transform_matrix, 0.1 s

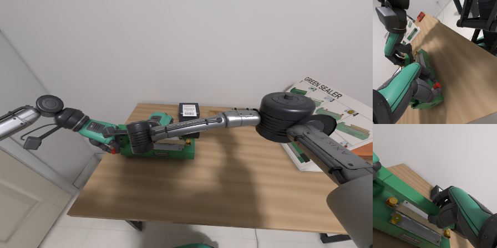R 526 19 133, 34 -12 -93, 91 -21 36, 26, tips 15 26 125, 21 66 125, 4 66 125, -12 66 122, -28 64 109. L 480 197 97, 11 -2 -99, 22 98 0, 5, tips 16 -32 124, 16 -59 126, 7 -45 62, -10 -43 56, -22 -42 51. Base. Head -10 33. Camera 149 -15 490, 74 -15 -66, -17 -98 2
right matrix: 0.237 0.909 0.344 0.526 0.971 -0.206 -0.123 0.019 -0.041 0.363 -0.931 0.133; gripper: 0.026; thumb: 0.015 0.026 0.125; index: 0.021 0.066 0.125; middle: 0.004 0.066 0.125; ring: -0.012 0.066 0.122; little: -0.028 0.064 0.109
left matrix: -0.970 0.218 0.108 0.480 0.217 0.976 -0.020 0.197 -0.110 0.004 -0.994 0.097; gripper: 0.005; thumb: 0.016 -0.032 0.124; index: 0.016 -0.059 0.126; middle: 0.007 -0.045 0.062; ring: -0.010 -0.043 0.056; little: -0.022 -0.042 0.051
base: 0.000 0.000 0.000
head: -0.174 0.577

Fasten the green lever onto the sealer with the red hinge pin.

right matrix: 0.223 0.919 0.326 0.526 0.974 -0.194 -0.118 0.019 -0.045 0.343 -0.938 0.127; gripper: 0.010; thumb: 0.014 0.037 0.121; index: 0.021 0.060 0.124; middle: 0.004 0.064 0.125; ring: -0.012 0.064 0.121
left matrix: -0.970 0.218 0.109 0.480 0.217 0.976 -0.020 0.197 -0.110 0.004 -0.994 0.097; gripper: 0.000; thumb: 0.016 -0.043 0.121; index: 0.018 -0.049 0.121; little: -0.021 -0.041 0.051
